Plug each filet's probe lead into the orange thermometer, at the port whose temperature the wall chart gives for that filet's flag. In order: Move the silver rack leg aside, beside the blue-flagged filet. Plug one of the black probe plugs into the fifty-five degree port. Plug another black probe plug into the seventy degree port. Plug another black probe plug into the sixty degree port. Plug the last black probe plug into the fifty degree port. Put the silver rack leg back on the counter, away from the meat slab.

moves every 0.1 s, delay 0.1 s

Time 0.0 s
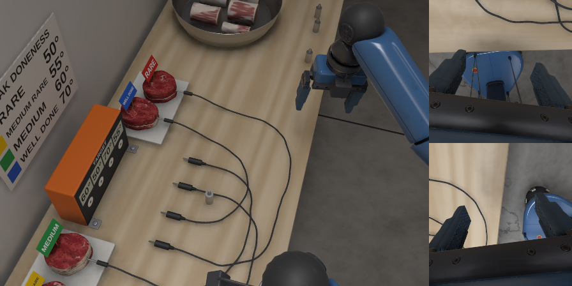C554 R559695410492599508600508500094e608662344 L523695301496599511545492589094e581659241

hold
B502498498
B507492494
B513484488
B519475483
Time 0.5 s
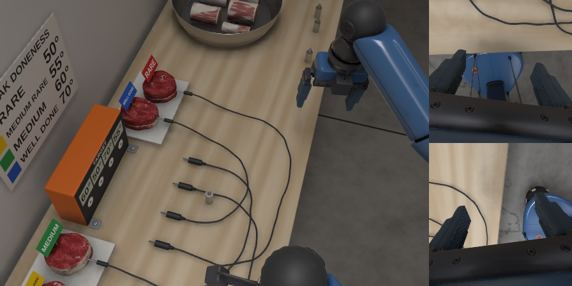C554 R560694413492599509600508499094e607662345 L522695304496599512546492588094e580659243

B524468478
B528463474
B531460470
B533458469
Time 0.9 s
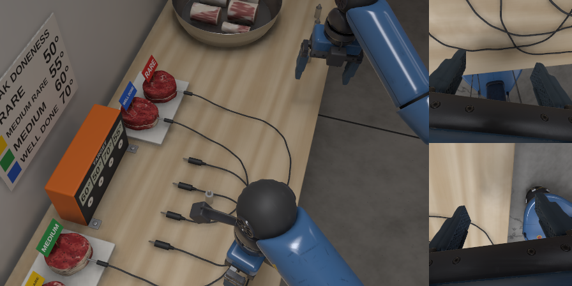C554 R562695435493599509599508491094e605662362 L516695329497599511552492585094e570659261

B533457469
B532458469
B530460470
B528464473
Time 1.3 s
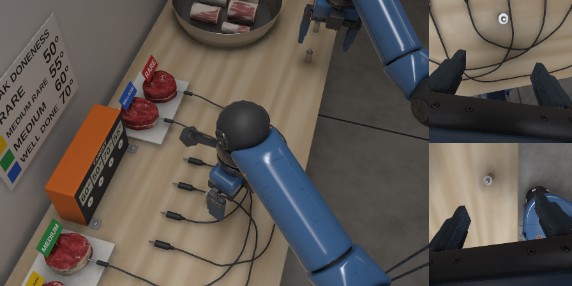C554 R567695463494599509598508482094e602662385 L511695361498599511560492579094e558659289

B524469478
B519475482
B513483487
R501497496 B508491493
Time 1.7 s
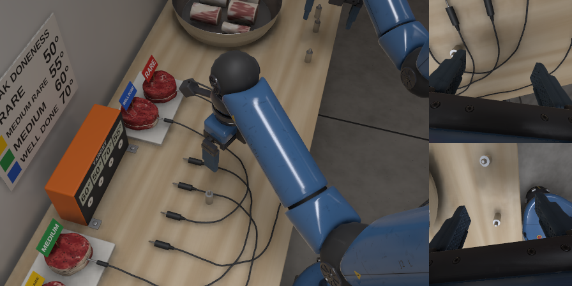C554 R572695482494599509597508475094e602662403 L510695385499599511566492575094e551659310

hold
hold
hold
hold
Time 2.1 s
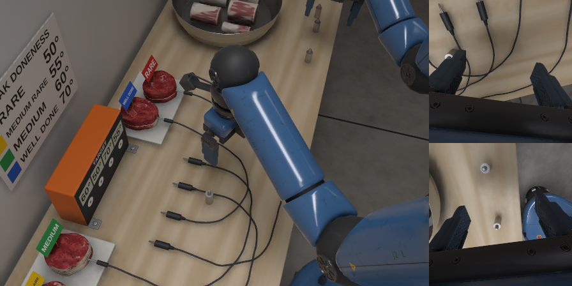C554 R573695483494599510596508474094e602662406 L510695386499599512566492575094e550659314

hold
L500500502
hold
hold
